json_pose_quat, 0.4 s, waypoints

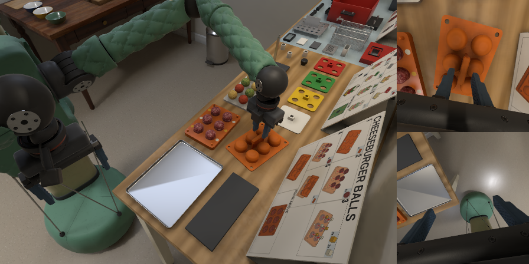R 636 77 1139, 0 0 -100, 0 -100 0, 110. L 703 615 937, 0 0 -100, 100 -5 0, 32. Base. Camera 1010 108 1579, -52 41 -75, 65 76 -4
{"right": {"position": [0.636, 0.077, 1.139], "rotation": [0.001, 1.000, 0.000, -0.001], "gripper": 0.110}, "left": {"position": [0.703, 0.615, 0.937], "rotation": [0.002, -0.725, -0.689, 0.000], "gripper": 0.032}, "base": [0.000, 0.000, 0.000]}

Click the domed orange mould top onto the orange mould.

{"right": {"position": [0.637, 0.077, 1.139], "rotation": [0.001, 1.000, 0.000, -0.002]}, "left": {"position": [0.705, 0.613, 0.909], "rotation": [0.002, -0.729, -0.685, 0.001]}}
